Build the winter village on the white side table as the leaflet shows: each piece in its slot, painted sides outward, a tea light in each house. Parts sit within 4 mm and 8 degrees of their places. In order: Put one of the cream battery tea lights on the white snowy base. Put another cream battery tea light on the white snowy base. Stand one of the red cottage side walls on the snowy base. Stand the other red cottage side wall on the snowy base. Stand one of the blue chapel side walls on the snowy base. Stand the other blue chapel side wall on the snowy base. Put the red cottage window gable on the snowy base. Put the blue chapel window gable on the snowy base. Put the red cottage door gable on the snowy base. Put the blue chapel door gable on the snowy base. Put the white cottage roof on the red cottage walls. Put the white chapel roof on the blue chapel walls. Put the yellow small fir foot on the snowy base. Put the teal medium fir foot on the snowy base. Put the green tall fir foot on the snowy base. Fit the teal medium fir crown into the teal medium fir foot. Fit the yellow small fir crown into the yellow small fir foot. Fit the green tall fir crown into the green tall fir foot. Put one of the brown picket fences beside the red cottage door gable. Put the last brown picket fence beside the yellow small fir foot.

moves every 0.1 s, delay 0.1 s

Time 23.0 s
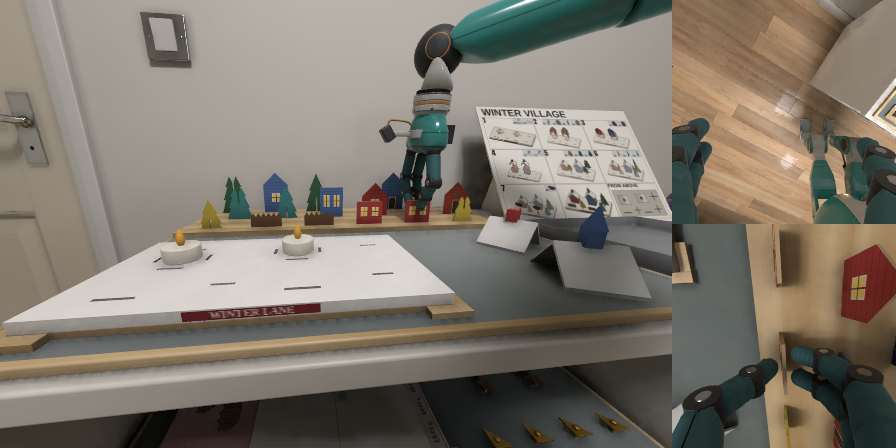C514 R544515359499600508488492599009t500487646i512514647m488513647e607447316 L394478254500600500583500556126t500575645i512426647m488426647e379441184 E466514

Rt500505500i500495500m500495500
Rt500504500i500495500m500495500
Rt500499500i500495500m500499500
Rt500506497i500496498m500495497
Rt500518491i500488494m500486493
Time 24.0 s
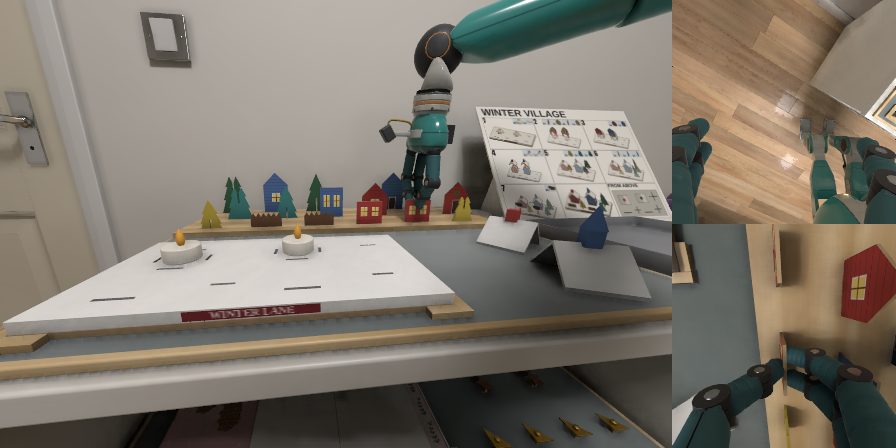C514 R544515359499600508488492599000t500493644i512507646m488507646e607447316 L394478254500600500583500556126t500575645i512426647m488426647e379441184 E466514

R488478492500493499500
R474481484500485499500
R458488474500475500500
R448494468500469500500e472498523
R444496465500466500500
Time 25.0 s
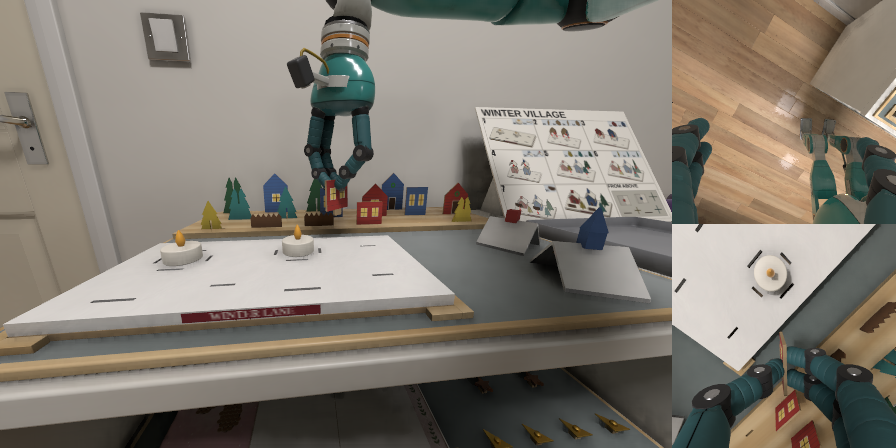C514 R502504333495600504417493555000t500493644i512507646m488507646e579447335 L394478254500600500583500556126t500575645i512426647m488426647e379441184 E466514

R444497465500466500500e437499511
R445498466500467500500e437501506
R455504472500473501500e449505502
R468512480500481501500e464508500
R484517490500490501500
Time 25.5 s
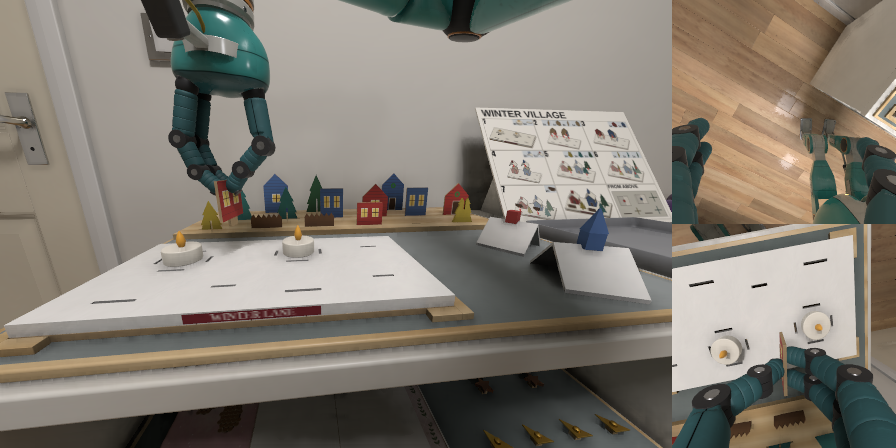C514 R473504315493600500400493497000t500493644i512507646m488507646e546447340 L394479254500600500583500556126t500575645i512426647m488426647e379441184 E466514

R496518497
R500512500
hold
hold
hold
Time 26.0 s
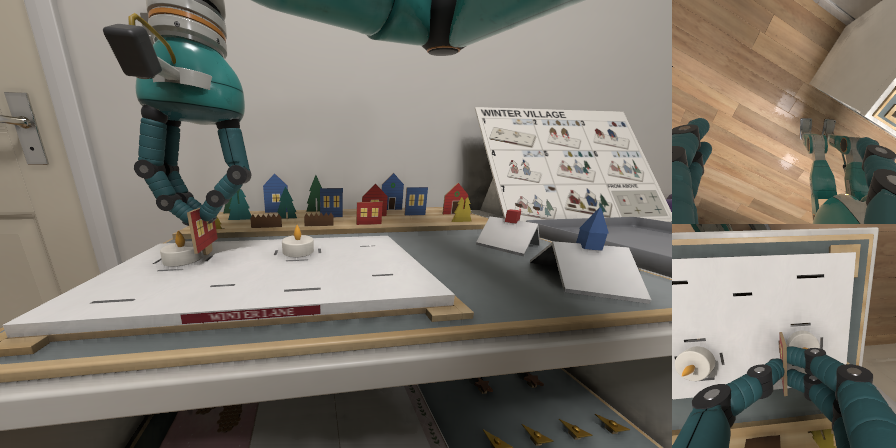C514 R468510312493600500401493488000t500493644i512507646m488507646e541451340 L394478254500600500583500556126t500575645i512426647m488426647e379441184 E466514

R501501500499499501500
R502502499499497501500
R501503499499498501500
R500504500
R500505501
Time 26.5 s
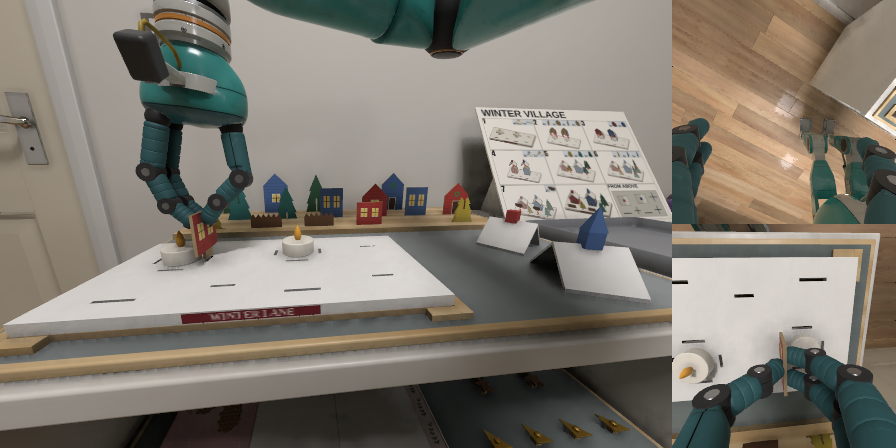C514 R469512312491600498401491486000t500493644i512507646m488507646e542451341 L394478254500600500583500556126t500575645i512426647m488426647e379441184 E466514

R500505500
R500505500
R500505500
R500504500
hold
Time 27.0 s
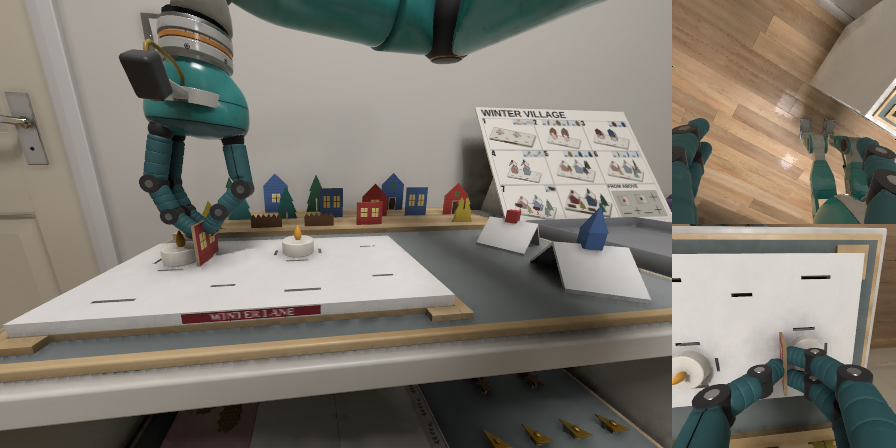C514 R469514312491600498401491486000t500493644i512507646m488507646e542453341 L394478254500600500583500556126t500575645i512426647m488426647e379441184 E466514

hold
Rt500520489i500483492m500482491
Rt500507497i500494498m500494498
Rt500499500i500501500m500501500
Rt500498500i500502500m500502500
Rt500497500i500503500m500503500
hold
Ri500502500m500502500
Rt500499500m500502500
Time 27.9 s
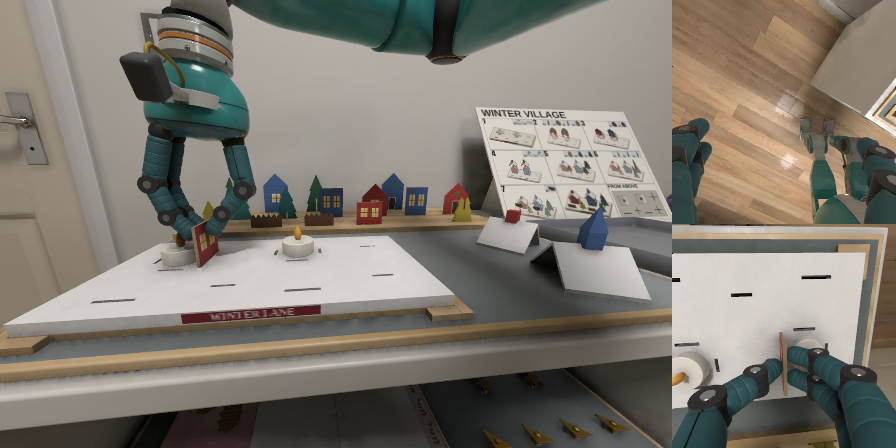C514 R469514312491600498401491486004t500489645i512511646m488510647e542453341 L394478254500600500583500556126t500575645i512426647m488426647e379441184 E466514

R500498500t500498500m500502500
R500490500i500501500
R502480501500499500500
R510477508500492500500t500499500
R520480517501483500500
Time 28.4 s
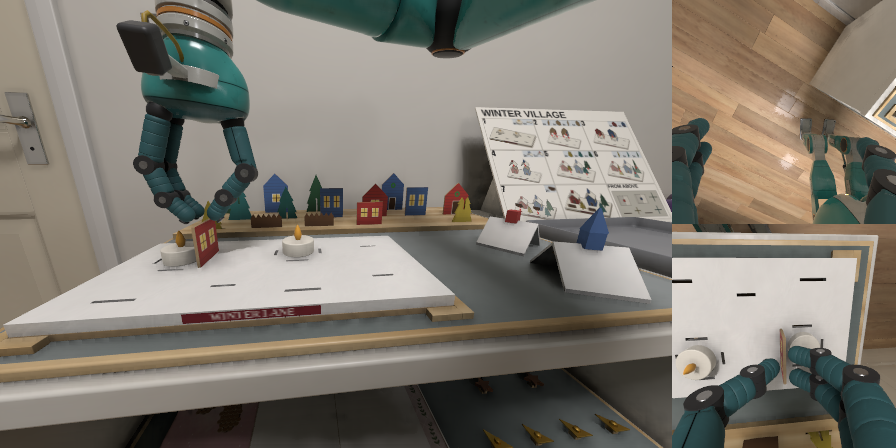C514 R470509312491600498402491484007t500487645i512512646m488512647e543451341 L394478254500600500583500556126t500575645i512426647m488426647e379441184 E466514

R531489527501474500500e538497500
R539498534500468499500e545502499
R542502537500465499500e545503496
R542502537501464500500
R542502536501464500500
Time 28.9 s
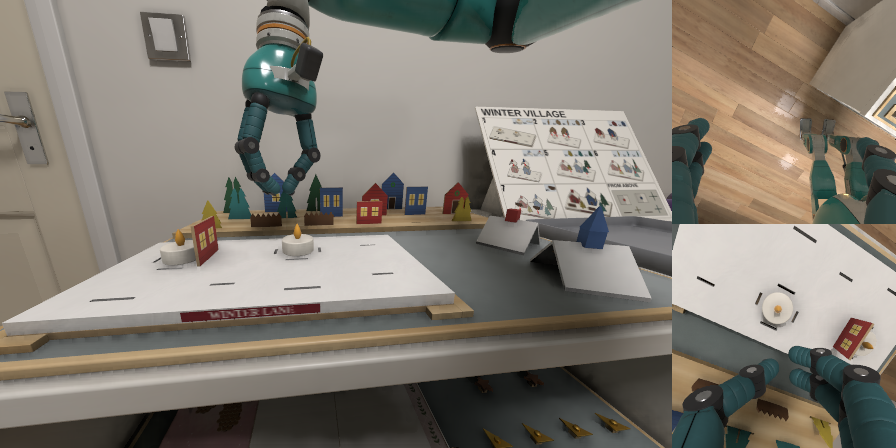C514 R489505329494600494424491435008t500487645i512512646m488512647e563450340 L394478254500600500583500556126t500575645i512426647m488426647e379441184 E466514

R542501536501464500500
R543502536501464499500
R542502537501465499500
R541502536501465500500e524497489
R538503532501467500500
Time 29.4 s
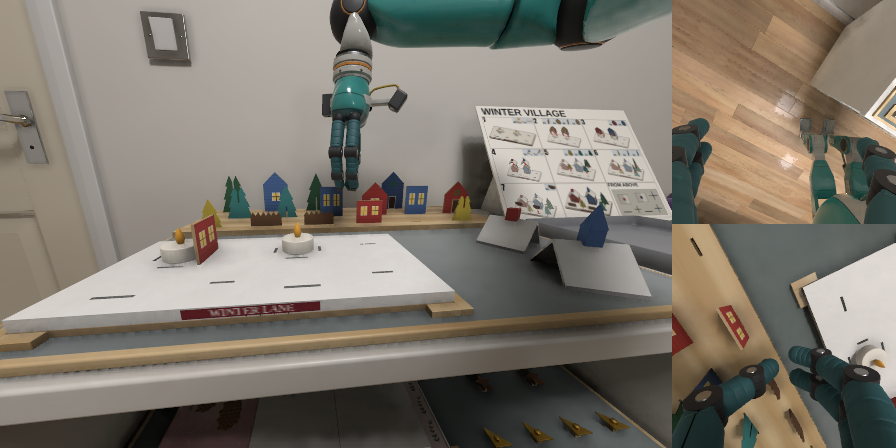C514 R510503345498600492481492402008t500487645i512512646m488512647e581449331 L392475250500600500583500556126t500575645i512426647m488426647e377438180 E466514

R527507523501477500500
R515512513501487499500
R506508506501494499500
R502503502500498500500
hold
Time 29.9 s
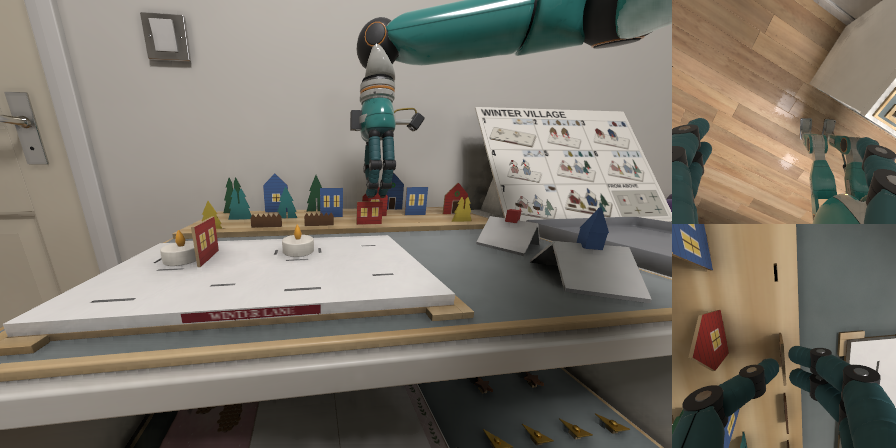C514 R523509357501600492511492401008t500487645i512512646m488512647e589452331 L394478254500600500583500556126t500575645i512426647m488426647e379441184 E466514

hold
R500505499t500498500i500502500m500502500
R500511498
R500514499m500502500
R500512500
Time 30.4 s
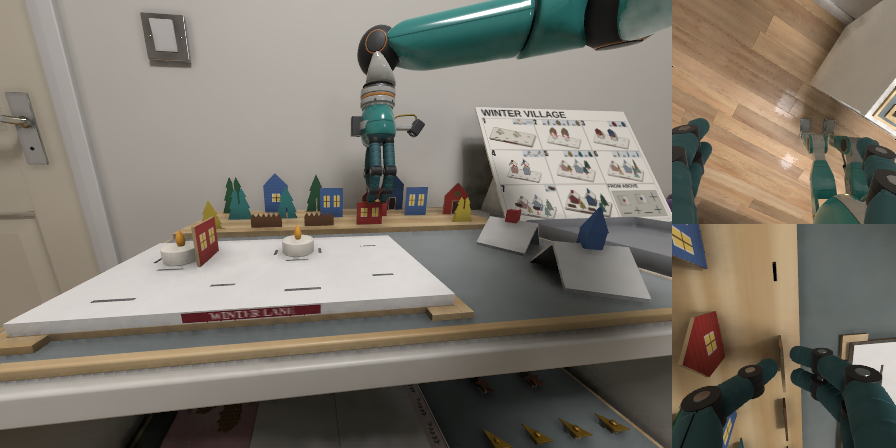C514 R523513356501600492511492401011t500485645i512514646m488513647e590453331 L394478254500600500583500556126t500575645i512426647m488426647e379441184 E466514

R500508500
hold
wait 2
Rt500504500i500495500m500495500
hold
Rt500504500m500495500
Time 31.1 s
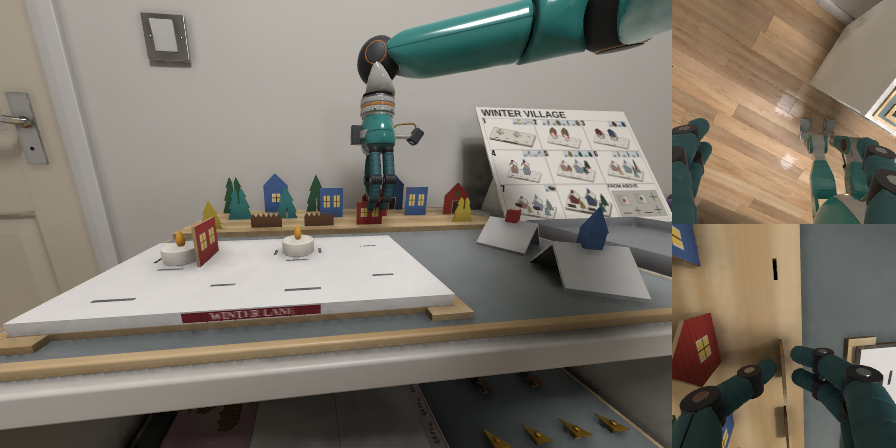C514 R523515357501600492511492401009t500487645i512512647m488512647e590454331 L394478254500600500583500556126t500575645i512426647m488426647e379441184 E466514

Rt500504500i500495500m500494500
Rt500504500i500495500m500494500
Rt500504500i500495500
R500494500t500505498i500496498m500495498
R500485500t500516491i500488494m500487493
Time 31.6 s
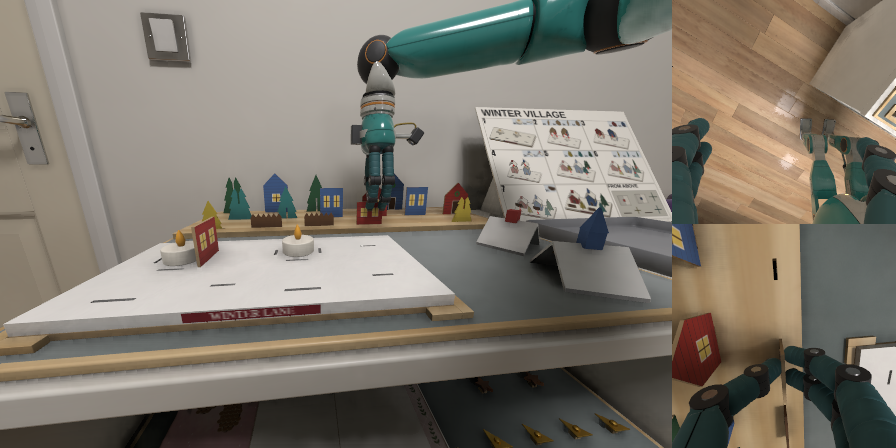C514 R523515357501600492511492401000t500490646i512507647m488507648e590454331 L394478254500600500583500556126t500575645i512426647m488426647e379441184 E466514

R493479495500504500500t500526484i500481489m500480488
R482478486500512500500t500527482i500479488m500478487
R467481476500521500500t500527483i500478488
R455487467500530500500e472496512
R448491462500535500500m500478488e463496514
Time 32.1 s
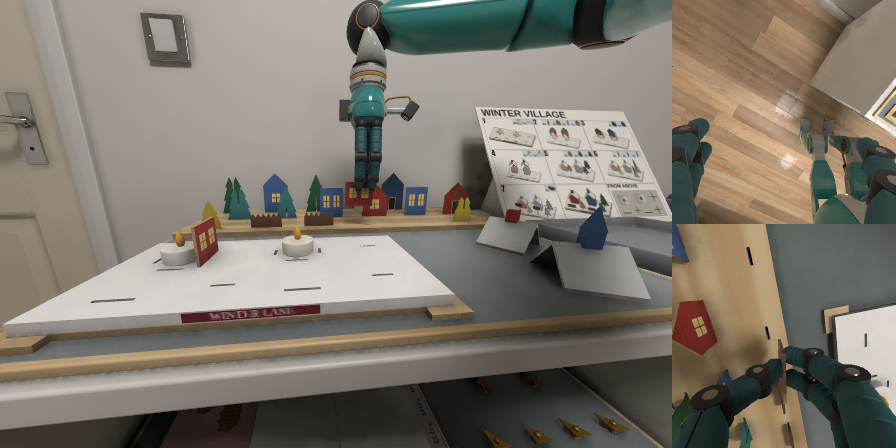C514 R515505351499600493494493400000t500492644i512506646m488506646e586452333 L394478254500600500583500556126t500575645i512426647m488426647e379441184 E466514

R446492461499537500500e457497514
R446492461499537500500e452496512
R447492460499537500500e451495509
R447492460499537500500e448493505
R446491461500537501500e444490500
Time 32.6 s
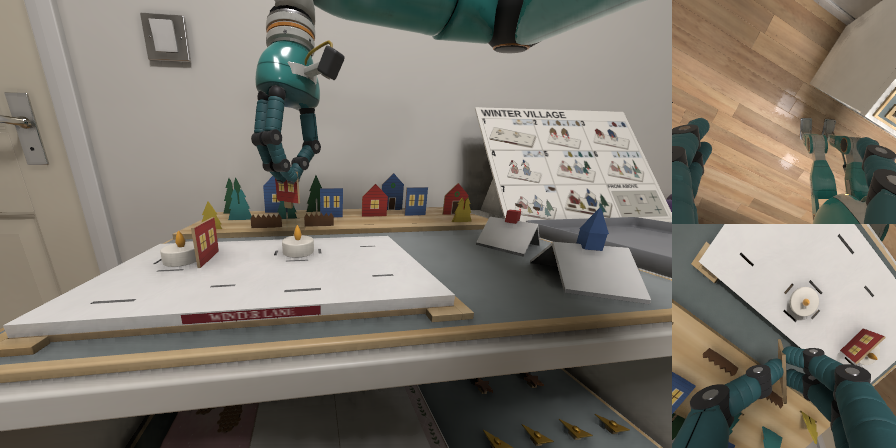C514 R486501330496600495433493426000t500492644i512506646m488506646e562450340 L394478254500600500583500556126t500575645i512426647m488426647e379441184 E466514

R447494461500537500500e441489495
R449497462499536500500e442489490
R459507469499529501500
R475521481500518501500
R489528492500508501500
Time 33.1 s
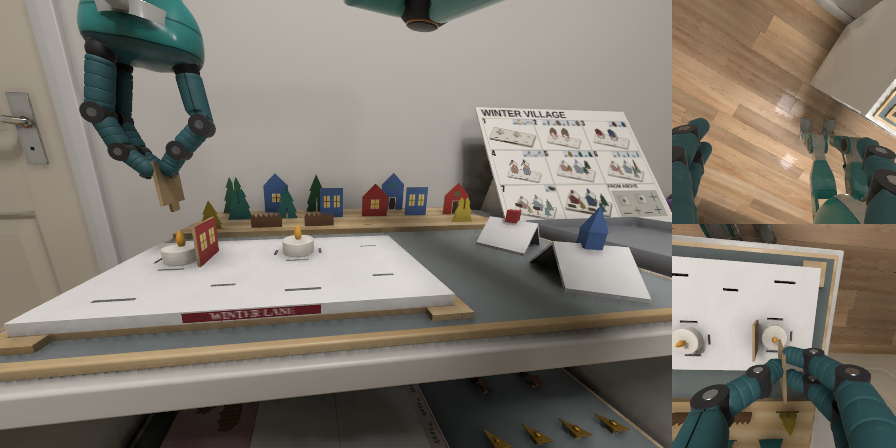C514 R458499310493600499402493481000t500492644i512506646m488506646e531445337 L394478254500600500583500556126t500575645i512426647m488426647e379441184 E466514

R497527498
R500518500
R501508500500500500500
hold
hold
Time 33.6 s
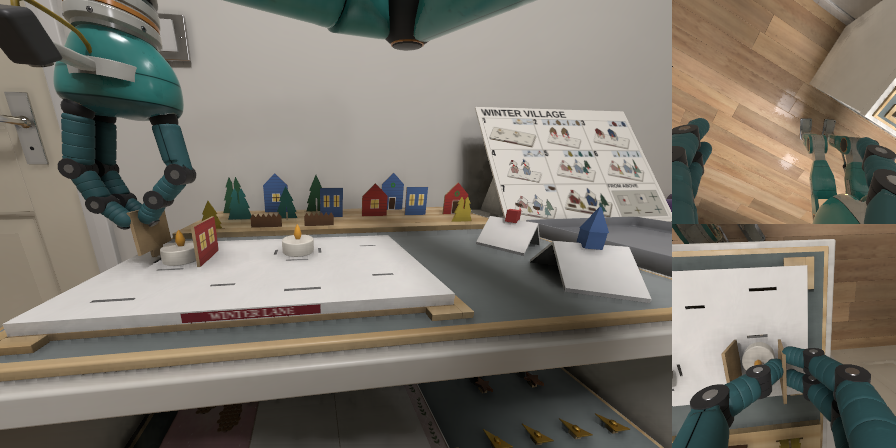C514 R455510308493600499401493489000t500492644i512506646m488506646e528450337 L394478254500600500583500556126t500575645i512426647m488426647e379441184 E466514

R500500501500499503500
R501501501500498505500
R501503501500498504500
R500505500
R500505500
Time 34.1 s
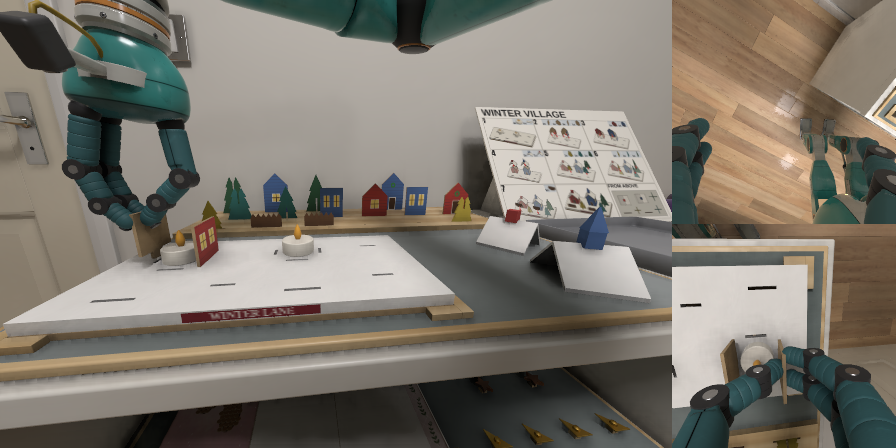C514 R456511308488599499402488487000t500492644i512506646m488506646e530451338 L394478254500600500583500556126t500575645i512426647m488426647e379441184 E466514

R500505500
R500505500
R500505500
R500504500
hold
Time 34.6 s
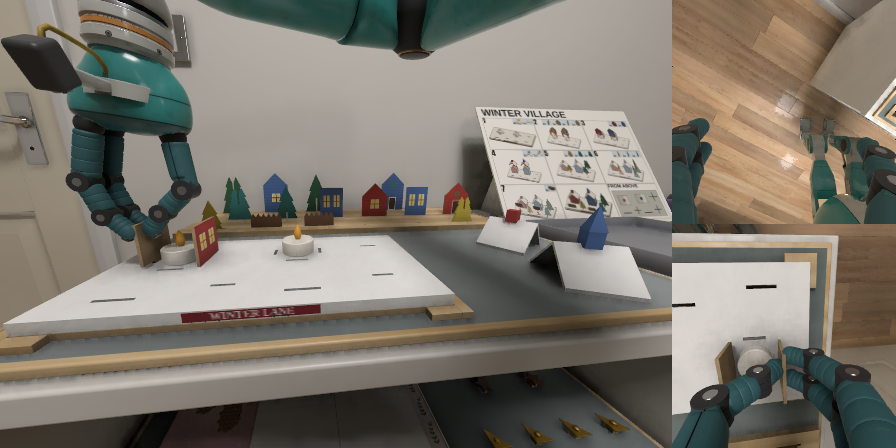C514 R455514308488599499402488486000t500492644i512506646m488506646e530453339 L394478254500600500583500556126t500575645i512426647m488426647e379441184 E466514

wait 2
Rt500514493i500488494m500488494
Rt500499500i500499500m500499500
Rt500499500i500501500m500501500
Rt500498500i500503500m500503500
Rt500498500i500503500m500503500
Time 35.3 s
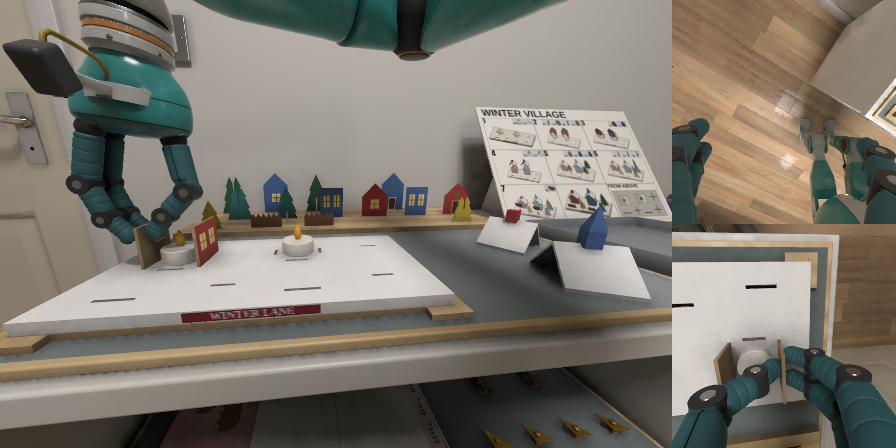C514 R455514308488599499402488486000t500490645i512508647m488507647e530453339 L394478254500600500583500556126t500575645i512426647m488426647e379441184 E466514

hold
hold
Ri500502500m500503500
R500494500t500499500i500502500
R500484500
R504477506500496499500t500498501
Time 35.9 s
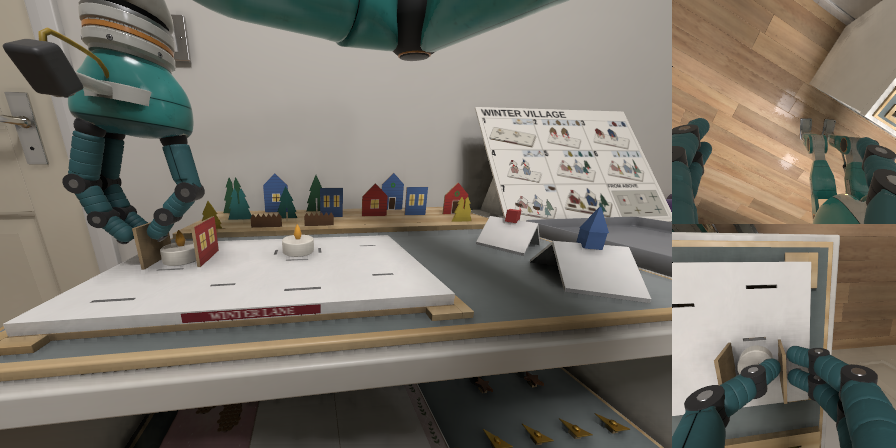C514 R456513308488599499402488486006t500488645i512511647m488511647e530453339 L394478254500600500583500556126t500575645i512426647m488426647e379441184 E466514

R512477517500488499500e518489502
R522482531500479500500e531494505
R531490544501471499500e539503507
R536497551501466499500e542507506
R537498552501464499500e537506503
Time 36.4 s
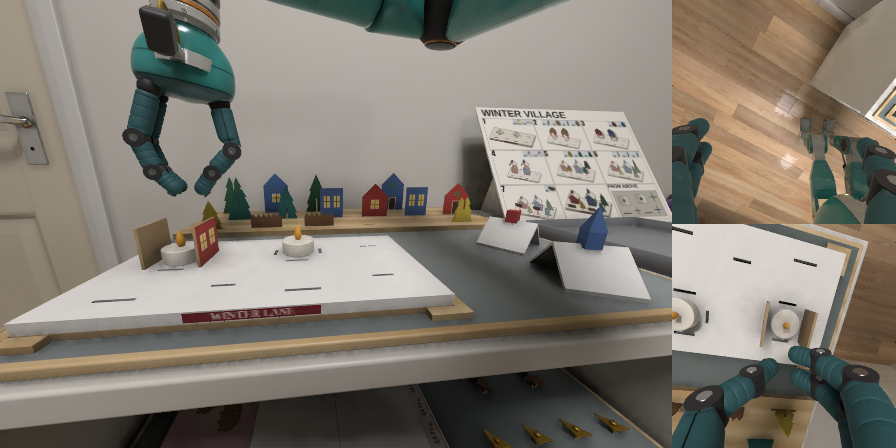C514 R465503321489599496410489458009t500486646i512512647m488512647e543450340 L394478254500600500583500556126t500575645i512426647m488426647e379441184 E466514

R537498552501463499500e532505501
R537498551501463499500e527505500
R537497552502464499500e523502498 Le500500500
R537499552502464499500e519502498
R536498550502464499500e513503499
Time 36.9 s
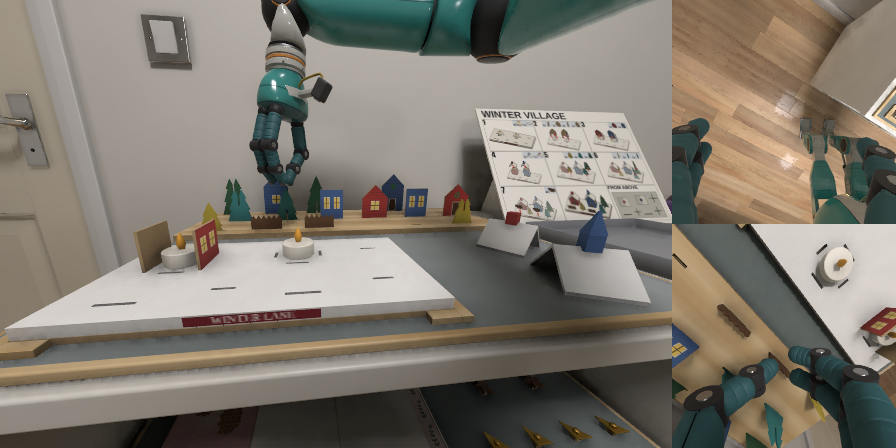C514 R485503349495600492456490411009t500486646i512512647m488512647e560453341 L394479254500600500583500556126t500575645i512426647m488426647e379441184 E466514

R535497548502465499500e510502499
R528502539502472499500e507502499
R517509524501482500500
R508510512501490500500
R503505505
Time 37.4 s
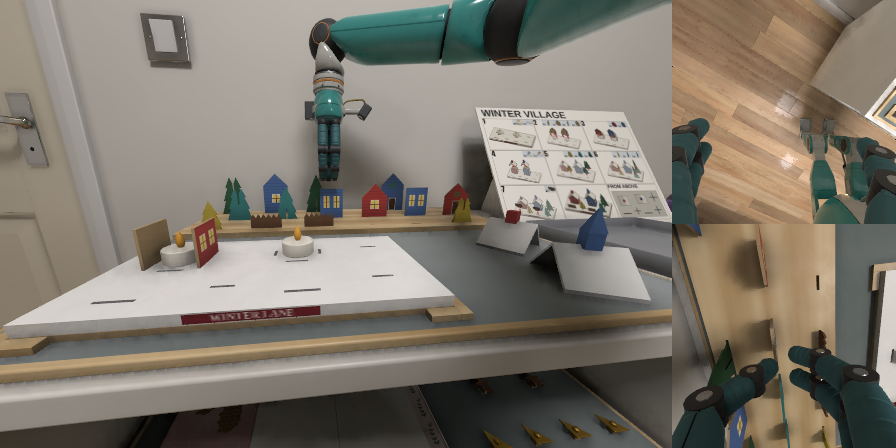C514 R502503371500600492508492401009t500486646i512512647m488512647e566454340 L394479254500600500583500556126t500575645i512426647m488426647e379441184 E466514

hold
hold
R499506499t500498500i500502500m500502500
R499513499
R500516499i500502500
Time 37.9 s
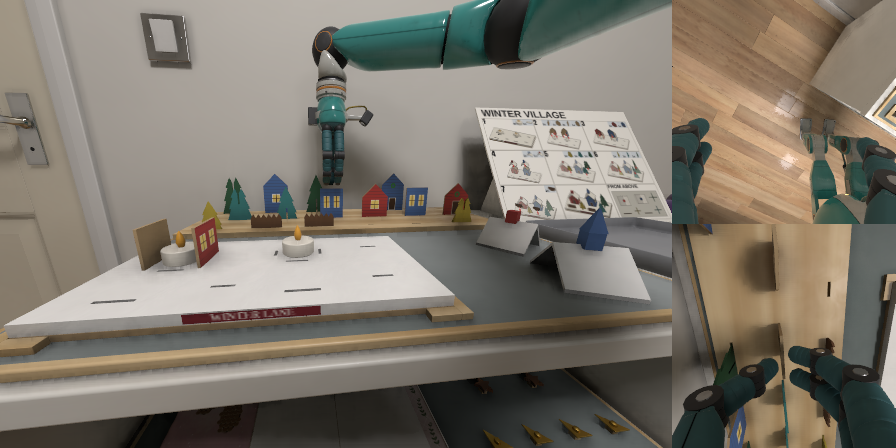C514 R502505372500600493511493401009t500486646i512512647m488512647e566455340 L394478254500600500583500556126t500575645i512426647m488426647e379441184 E466514

R500514500
R500508500
R500503500
hold
hold
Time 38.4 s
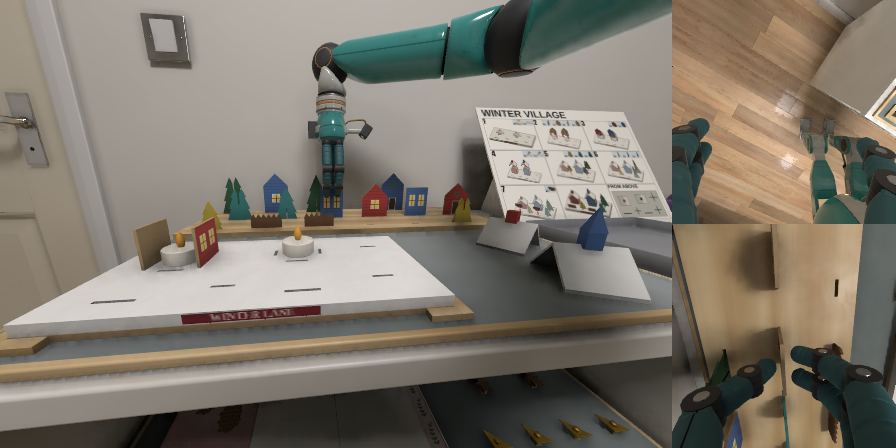C514 R502511372501600493511493401012t500484646i512514647m488514647e566457340 L394478254500600500583500556126t500575645i512426647m488426647e379441184 E466514

Rt500505500i500496500m500495500
Rt500506500i500495500m500494500
Ri500495500
Rt500506500i500495500m500494500
R500499500t500505500i500495500m500495500
R500491500t500501499i500499499m500498499
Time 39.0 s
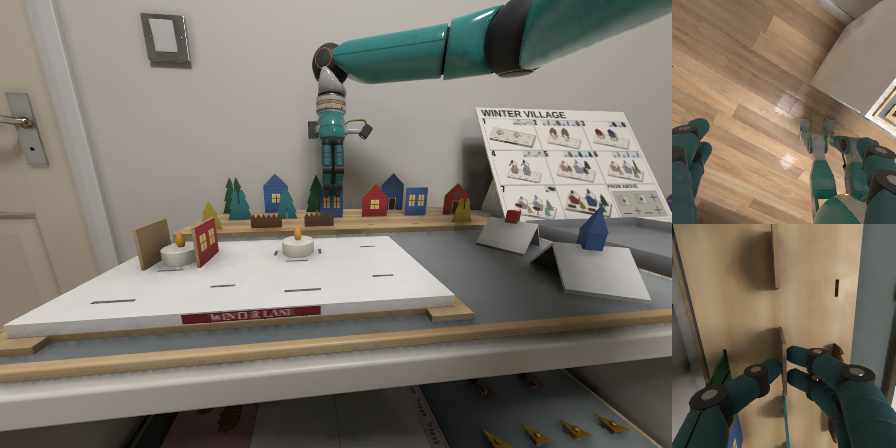C514 R502511372501600493511493401002t500490646i512509647m488509647e566457340 L394478254500600500583500556126t500575645i512426647m488426647e379441184 E466514

R500482498500502500500t500511494i500491496m500491495
R498475491500508500500t500522486i500483491m500483490
R495474482500515500500t500529481i500478488m500478487
R492482470500523499500e504488497
R489493462500530500500t500527483e507492497
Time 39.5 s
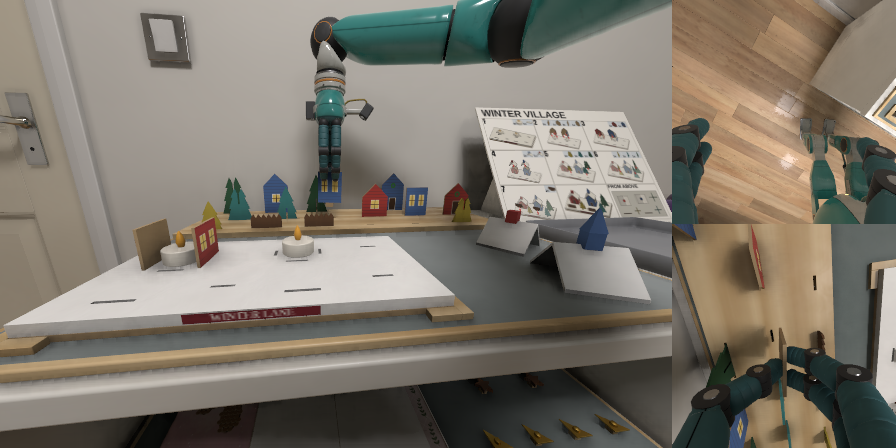C514 R501501368500600493499493400000t500493645i512507646m488506646e567454340 L394478254500600500583500556126t500575645i512426647m488426647e379441184 E466514

R488498459499534500500t500526484i500478488m500478488e507493497
R489498458499535500500
R488499458499534500500
R488499458499534500500
R488498458499534500500
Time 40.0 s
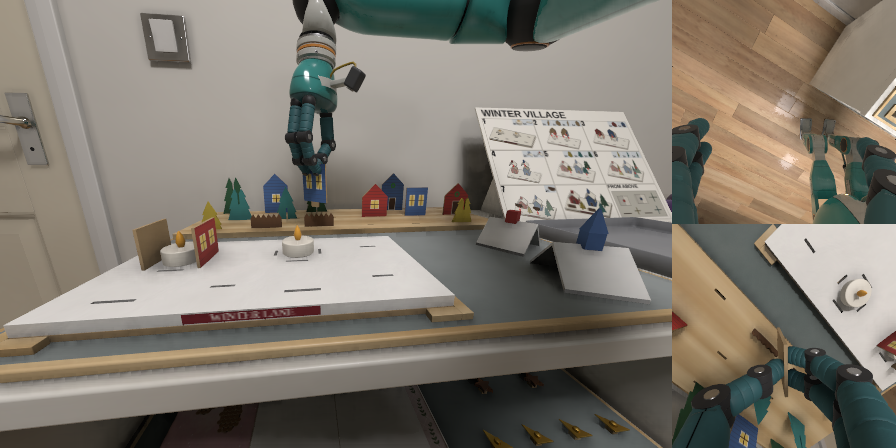C514 R495499346496600495442494419000t500494644i512507646m488507646e570450338 L394478254500600500583500556126t500575645i512426647m488426647e379441184 E466514

R488498458499534501500
R488498458499535501500
R489500459499534500500e486490500
R491506466499528500500
R493513474499521500500
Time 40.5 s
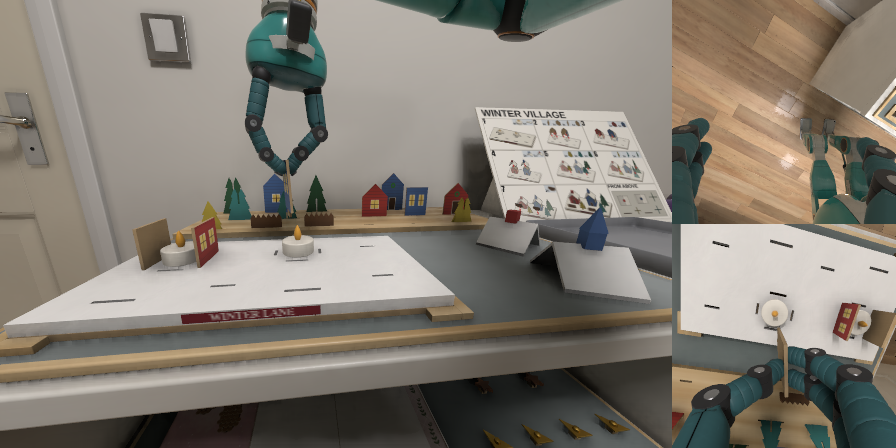C514 R488499323493600499405493469000t500494644i512507646m488507646e565446339 L394478254500600500583500556126t500575645i512426647m488426647e379441184 E466514

R496517486499512500500
R499518496
R500512500
hold
hold
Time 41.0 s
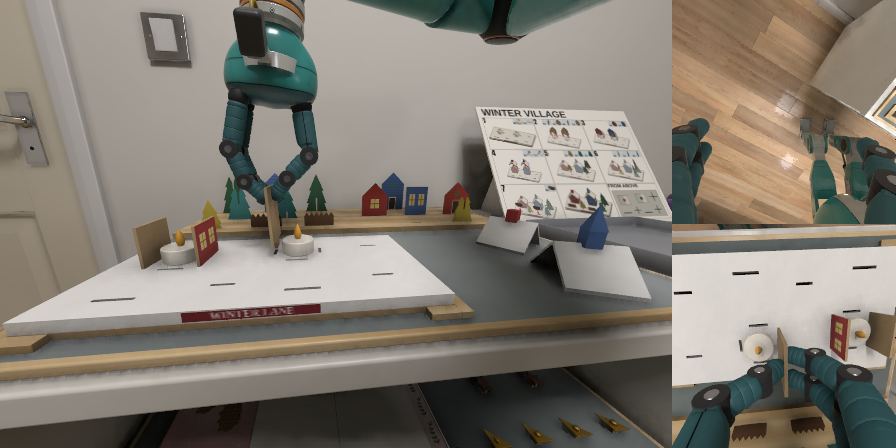C514 R486506316493600499401493489000t500494644i512507646m488507646e561448340 L394478254500600500583500556126t500575645i512426647m488426647e379441184 E466514

hold
R501500501500499502500
R501501502499498504500
R501501501499498504500
R501501501500498502500t500525485i500477487
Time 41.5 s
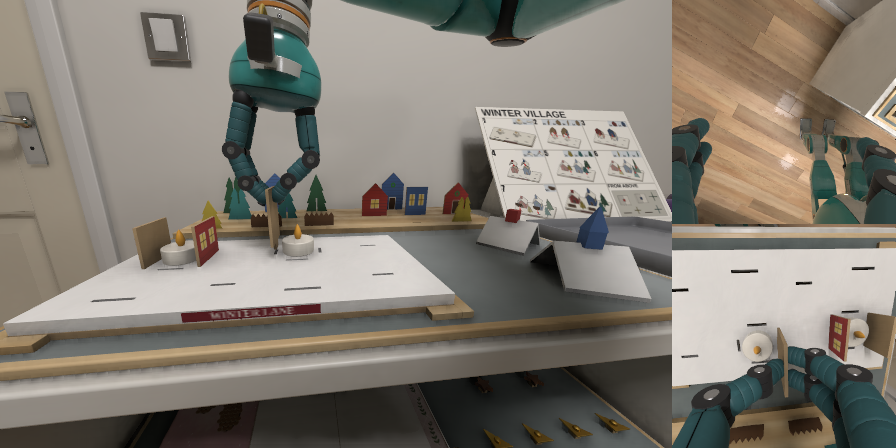C514 R487506317489599498402488487000t500494644i512507646m488507646e564448339 L394478254500600500583500556126t500575645i512426647m488426647e379441184 E466514

R500502500500499501500
R500504500
R500505500
R500505500
R500505500
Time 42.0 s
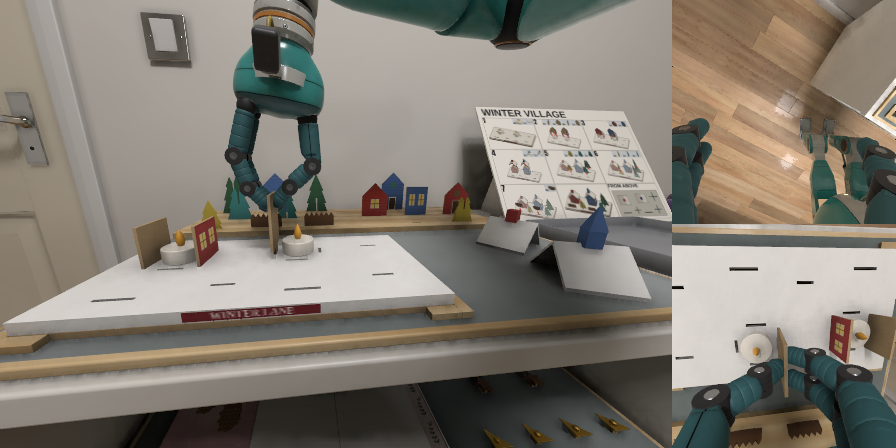C514 R487508317488599498402488486000t500494644i512507646m488507646e565449339 L394478254500600500583500556126t500575645i512426647m488426647e379441184 E466514

R500505500
R500503500
R500501500
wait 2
Rt500513493i500488494m500488494
Rt500501500i500499500m500499500
Rt500499500i500501500m500501500
Rt500497500i500503500m500502500
Rt500497499i500503499m500503499
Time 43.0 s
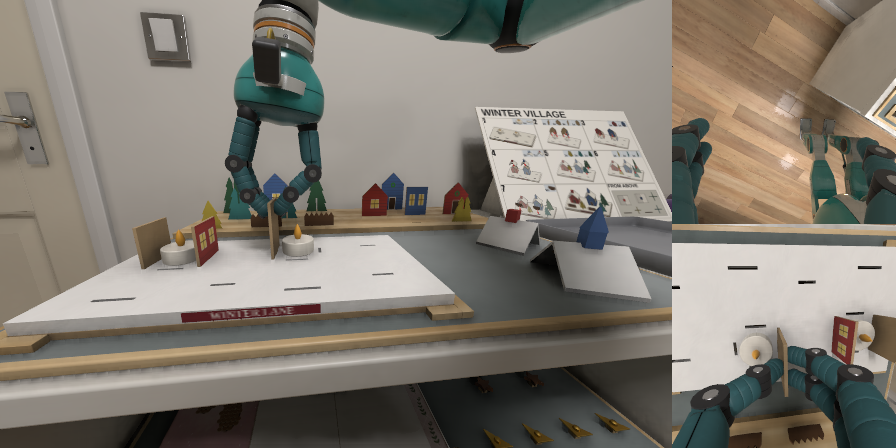C514 R487510317488599498402488486000t500492645i512509647m488508647e564450340 L394478254500600500583500556126t500575645i512426647m488426647e379441184 E466514

Rt500495500i500504500m500505500
Rt500495501i500504500m500505500
hold
R500494500
R500484500
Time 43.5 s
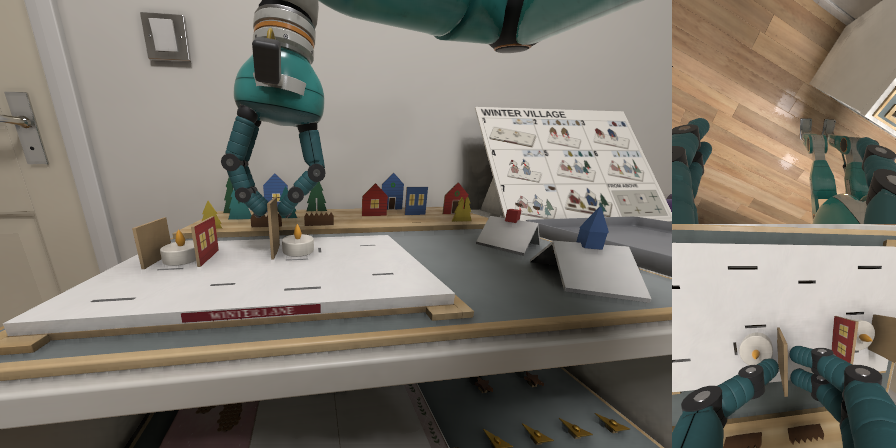C514 R487510317488599498402488486010t500486645i512514646m488514647e564450340 L394478254500600500583500556126t500575645i512426647m488426647e379441184 E466514

R506478506500504500500t500499500
R517479516500512500500
R530486529500522499500e536492489
R542496540500530499500e546496484
R548502546499535499500e549498480
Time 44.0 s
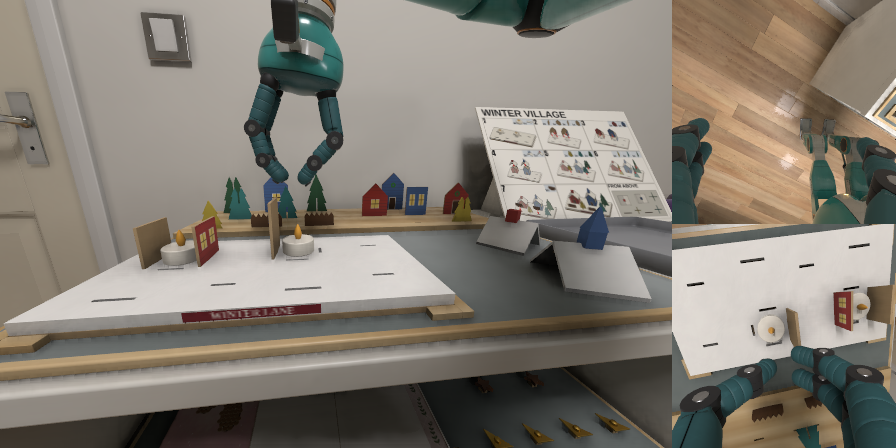C514 R494501324488599500401488504012t500485645i512514646m488514647e574446337 L394478254500600500583500556126t500575645i512426647m488426647e379441184 E466514

R550504548499537498500
R549503548500537498500
R549504547500536498500
R549504547500536499500
R549504548500536499500
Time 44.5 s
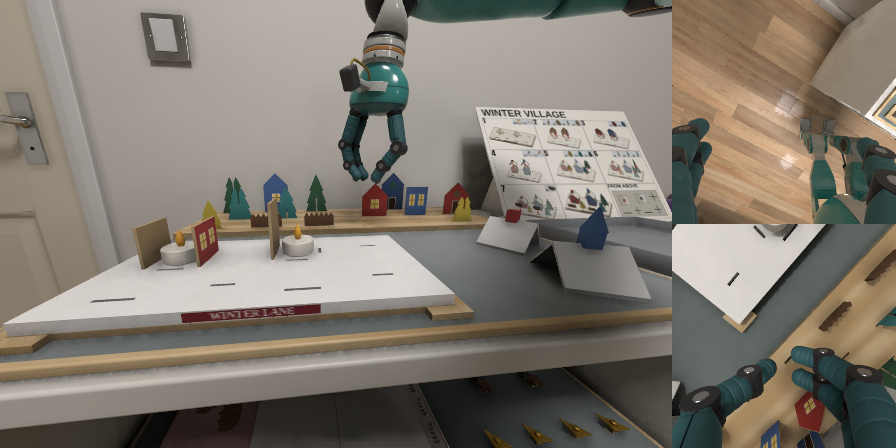C514 R521502349493600506425490566012t500485645i512514646m488514647e596446326 L394478254500600500583500556126t500575645i512426647m488426647e379441184 E466514

R548503547500535499500
R545503544499534499500
R538503537499528499500
R527502526500520499500
R515501514501512499500
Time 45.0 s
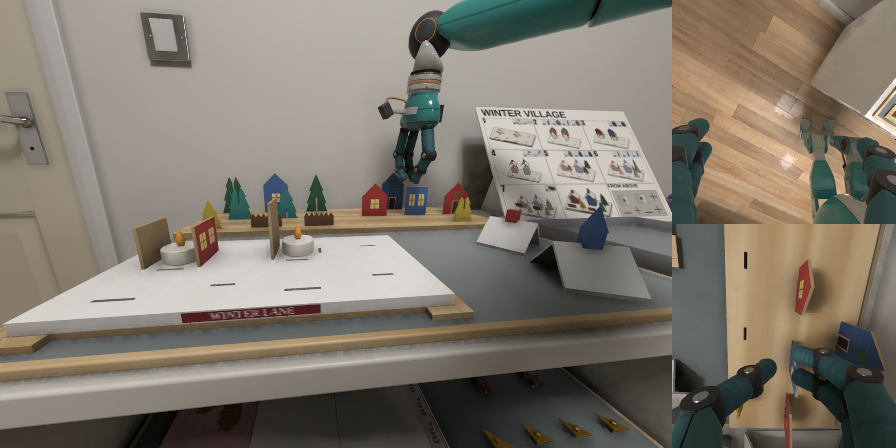C514 R546504373498600507479493597012t500485645i512514646m488514647e603447321 L394478254500600500583500556126t500575645i512426647m488426647e379441184 E466514

R506501505
hold
hold
hold
R498506501
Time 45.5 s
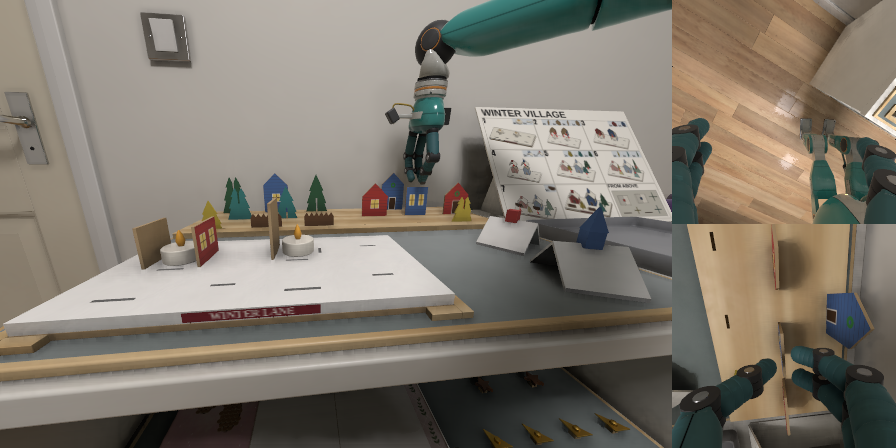C514 R550504377500600508489492599012t500485645i512514646m488514647e603447321 L394478254500600500583500556126t500575645i512426647m488426647e379441184 E466514

R497513501
R498516500
R499515500
R500509500
hold
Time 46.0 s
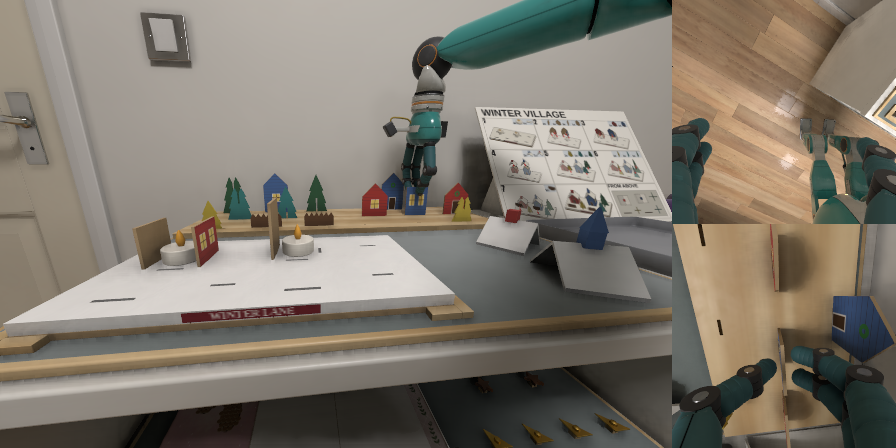C514 R549511377500600508489492599012t500485645i512514646m488514647e602448321 L394478254500600500583500556126t500575645i512426647m488426647e379441184 E466514

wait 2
Rt500504500i500496500m500495500
hold
Rt500504500i500496500m500495500
Rt500504500i500495500m500495500
Rt500504500i500495500m500495500
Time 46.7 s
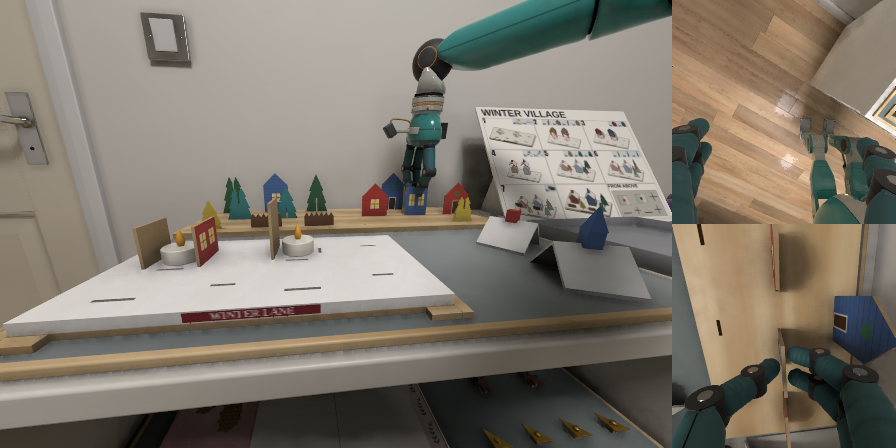C514 R549511377500600508489492599005t500488645i512511646m488510647e603448321 L394478254500600500583500556126t500575645i512426647m488426647e379441184 E466514

Rt500504500i500495500m500495500
R500495500t500501500i500499500m500499500
R500486500t500511495i500492496m500492496
R495479495500495500500t500522487i500484491m500483490
R487478485500488500500t500528482i500478488m500477487
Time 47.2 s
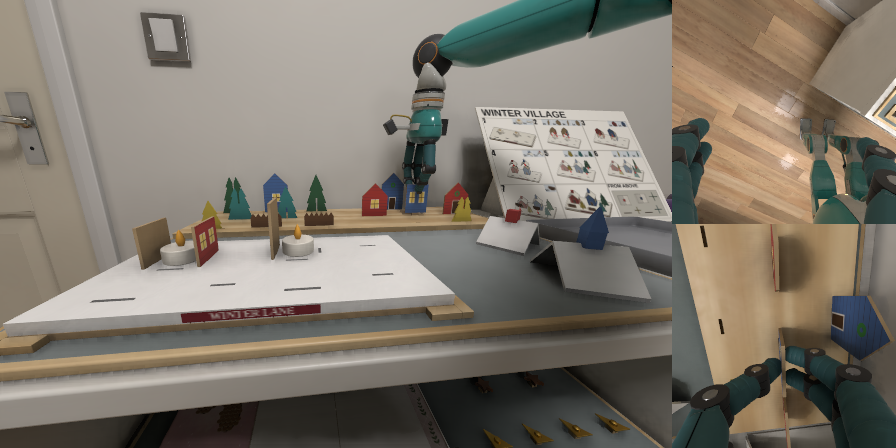C514 R549507377499600508488492599000t500491645i512507646m488507647e603448321 L394478254500600500583500556126t500575645i512426647m488426647e379441184 E466514

R478483473500480500500m500478488
R469490462500471500500t500527483
R463494456499466500500
R461496454499465500500e491496506
R461496454499465500500
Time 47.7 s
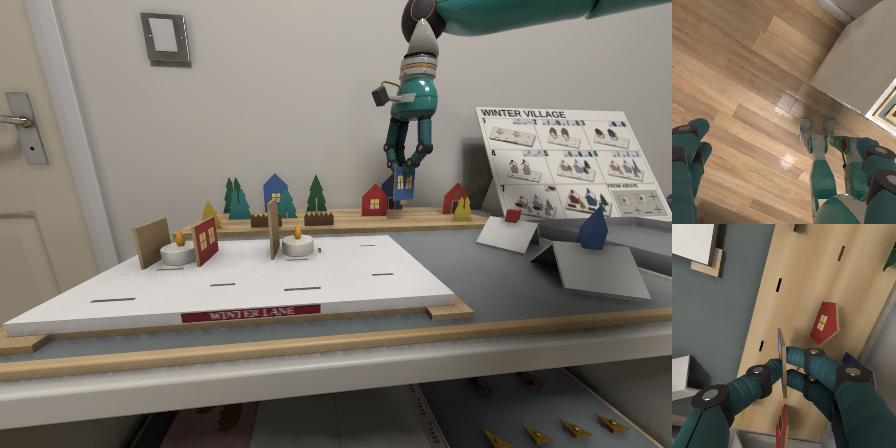C514 R536500361496600507449492585000t500493644i512507646m488506646e602447321 L394478254500600500583500556126t500575645i512426647m488426647e379441184 E466514

R462496454500465501500
R463497454499465500500
R462496454499465500500
R461496454499466500500e468496518
R462496454500466501500
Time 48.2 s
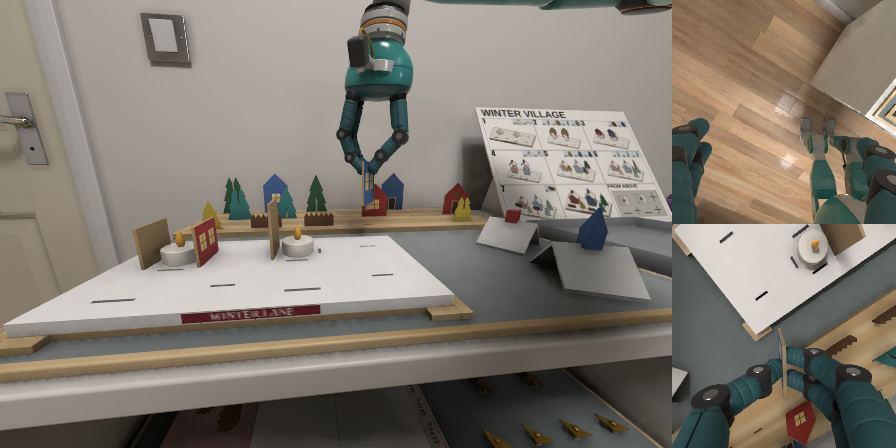C514 R512498333493600503405493529000t500493644i512507646m488506646e588445330 L394478254500600500583500556126t500575645i512426647m488426647e379441184 E466514

R468501461500470501500
R478511473499479500500
R487518485499489500500
R495520494
R499516499500499501500
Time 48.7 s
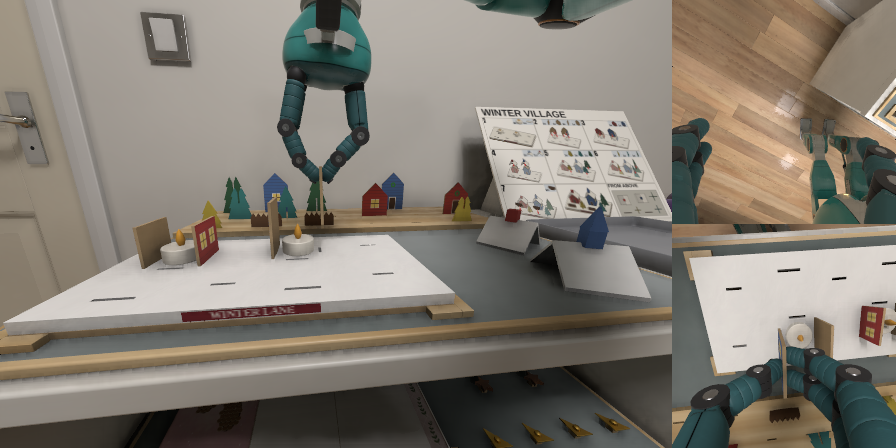C514 R500502318493600500401493490000t500493644i512507646m488506646e576445336 L394478254500600500583500556126t500575645i512426647m488426647e379441184 E466514

hold
hold
hold
R500501501497499500500
R500502502496497501500
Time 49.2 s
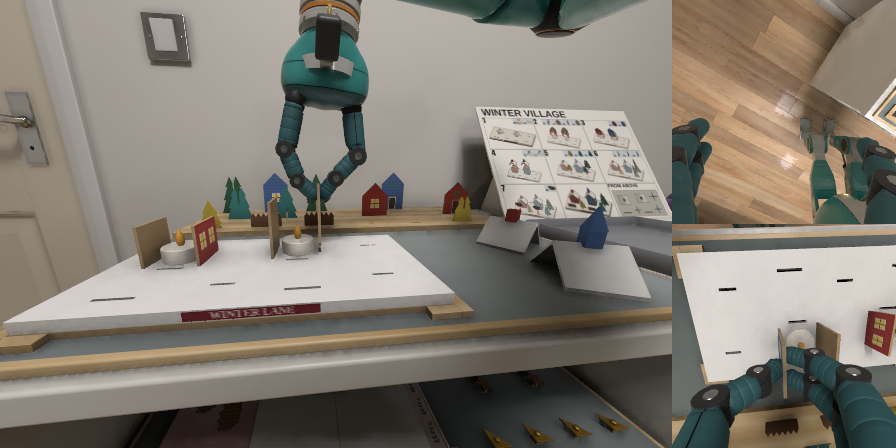C514 R499506318492600499401492489000t500493644i512507646m488506646e576447336 L394478254500600500583500556126t500575645i512426647m488426647e379441184 E466514

R501505502497498501500
R501507501
R500507500
R499506500
R500505500
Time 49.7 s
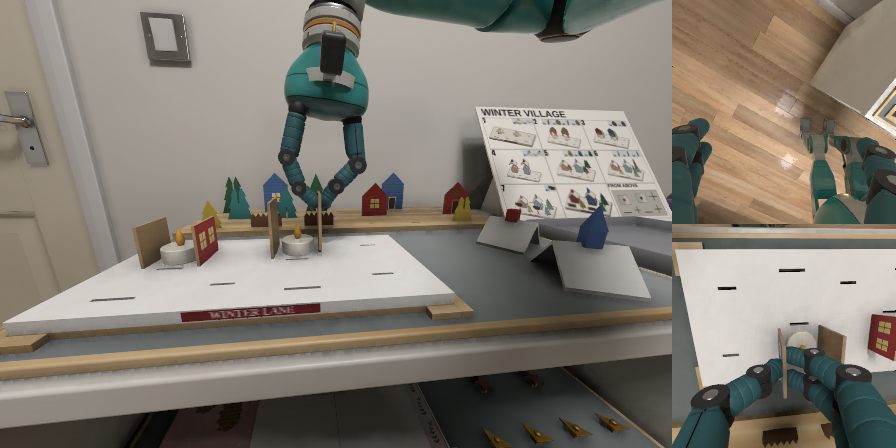C514 R500508318491599495401491486000t500493644i512507646m488506646e577449336 L394478254500600500583500556126t500575645i512426647m488426647e379441184 E466514

R500505500
hold
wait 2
Rt500514493i500489495m500488495
Rt500499500i500499500m500499500
Rt500499500i500501500m500501500
